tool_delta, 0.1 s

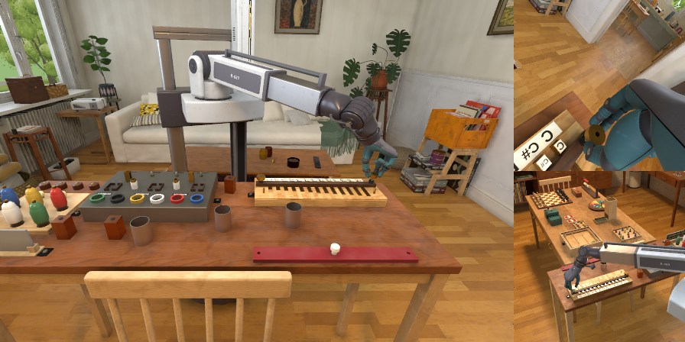R 379 347 713, 1 100 0, 96 0 27, 20, tips 15 30 122, 23 64 123, 6 65 123, -8 28 65, -16 31 56. Base. Camera 426, 1 44 90, 100 -2 0

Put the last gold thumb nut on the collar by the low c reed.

R500500503500500500486t501512496i499496499m500493497r500500499l501500501
